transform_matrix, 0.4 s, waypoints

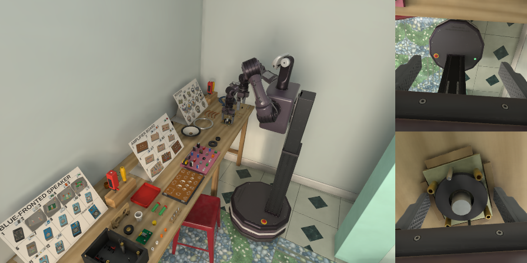R 476 -253 821, 0 1 -100, -98 18 0, 90. L 308 -20 1130, 0 0 -100, 0 -100 0, 110. Base. Camera -123 1525 1964, 37 -74 -57, -88 -47 3
right matrix: -0.179 -0.984 0.001 0.476 -0.984 0.179 0.005 -0.253 -0.005 0.000 -1.000 0.821; gripper: 0.090
left matrix: 1.000 0.000 -0.002 0.308 0.000 -1.000 0.003 -0.020 -0.002 -0.003 -1.000 1.130; gripper: 0.110
base: 0.000 0.000 0.000

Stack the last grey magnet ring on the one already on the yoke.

right matrix: -0.179 -0.984 0.002 0.476 -0.984 0.179 0.007 -0.253 -0.007 -0.001 -1.000 0.830
left matrix: 1.000 0.000 -0.002 0.307 0.000 -1.000 0.002 -0.020 -0.002 -0.002 -1.000 1.130
